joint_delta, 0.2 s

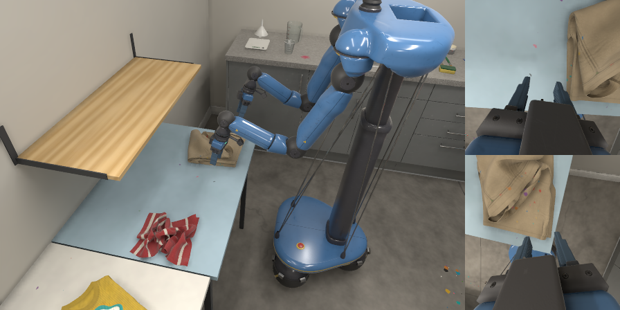R joints -6 10 113 9 -107 -10, 520 -135 928, 25 17 -95, 36 -93 -8, 47. L joints -1 15 97 -2 -100 -8, 564 212 877, 20 4 -98, -14 -99 -6, 50. Torso joints 687. Base. Camera 255 1361 1851, 15 -77 -62, -98 -22 2

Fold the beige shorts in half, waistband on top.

R474492459464532567502 L462482497499508564497 B500500500
